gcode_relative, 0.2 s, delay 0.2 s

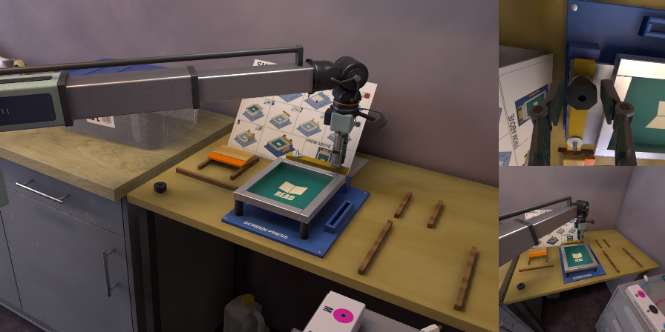R 718 -692 98, 0 0 -100, -99 -14 0, 43. Base. Camera -400 -1052 644, 78 44 -45, 51 -86 4

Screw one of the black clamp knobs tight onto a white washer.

G91 G1 X0.0 Y0.0 Z0.0 A0.0 B0.0 C0.0 S3.2
